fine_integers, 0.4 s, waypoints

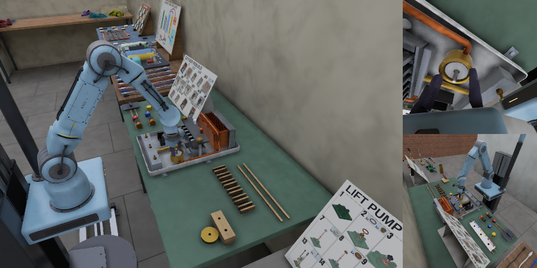R 493 35 57, 0 0 -100, -71 -70 0, 53. Base. Camera 284 -844 772, 30 77 -57, 92 -38 -3
49260,3495,5686,28973,-12145,23,5325,0,0,0

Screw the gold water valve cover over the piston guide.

48974,-5146,7899,25249,-18687,56,5736,2,0,0
